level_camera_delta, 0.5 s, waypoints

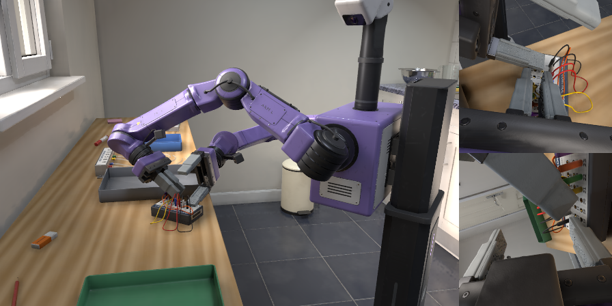R -104 372 931, -42 28 -86, 16 96 23, 89. L -140 396 966, 73 57 -38, -46 0 -89, 15. Camera 459, 0 29 96, 100 0 0

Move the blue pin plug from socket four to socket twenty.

R498516498502500496505 L497494498500500500499
